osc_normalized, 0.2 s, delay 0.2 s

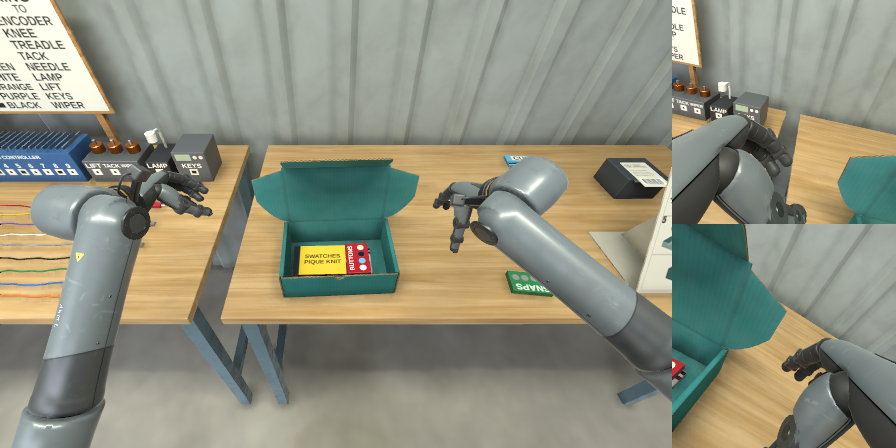R 586 -236 158, 3 13 -99, 100 -3 3, 96, tips 16 -13 122, 29 106 123, 6 107 124, -18 107 121. L 598 267 210, 33 -62 -71, -89 -46 -1, 42, tips 16 -18 123, 26 -76 125, 6 -76 125, -15 -76 121. Base. Head 0 46. Camera 131 0 628, 69 0 -72, 0 -100 0

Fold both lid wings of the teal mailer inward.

[0.051, -0.044, 0.067, 0.207, -0.038, -0.106, -1.00, 0.000, 0.000, 0.000, 0.000, 0.000, 0.000, 0.000, 0.000, 0.000, 0.000, 0.000, 0.000, 0.000, 0.000, 0.000, 0.000, 0.000, 0.000, 0.12, 0.000, 0.000, 0.000, 0.000, 0.000, 0.000, 0.000, 0.000, 0.000, 0.000, 0.000, 0.000, 0.000, 0.000, 0.000, 0.000, 0.000]
